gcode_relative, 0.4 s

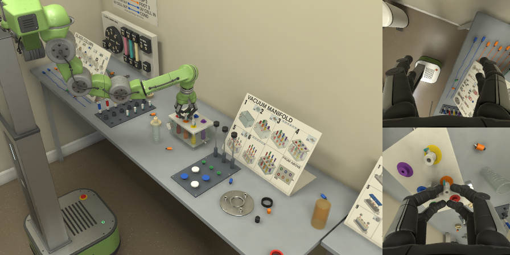R 563 -363 144, 7 19 -98, -93 36 0, 12, tips 18 -12 144, 18 16 145, -18 7 144, -18 -8 144. L 121 686 285, 0 -1 -100, 95 32 0, 126, tips 18 74 147, 18 -74 147, -18 -74 147, -18 74 147. Base. Camera -419 -1652 1204, 51 64 -58, 78 -62 0

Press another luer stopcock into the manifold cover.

T1 G91 G1 X-1.7 Y5.0 Z26.7 A0.0 B0.0 C0.0 S13.9
T1 M100 (thumb) 0.0 -1.2 0.0
T1 M100 (middle) 0.0 3.7 0.2
T1 M100 (ring) 0.0 -3.2 0.2
